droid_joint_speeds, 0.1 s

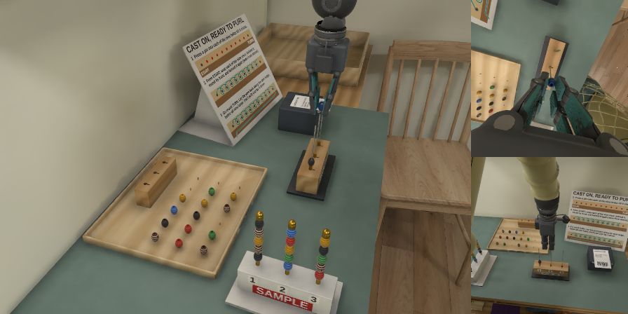R joints 156 13 -3 118 -18 -38 -89, 631 -327 1010, 0 -1 -100, -100 -9 0, 15. Torso joints 603. Base. Camera 454 513 1443, 35 -75 -57, -91 -42 0

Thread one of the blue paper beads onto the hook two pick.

[-0.03, 0.00, 0.00, 0.00, -0.01, 0.03, 0.00, 0.92, 0.000, 0.000, 0.000, 0.00]
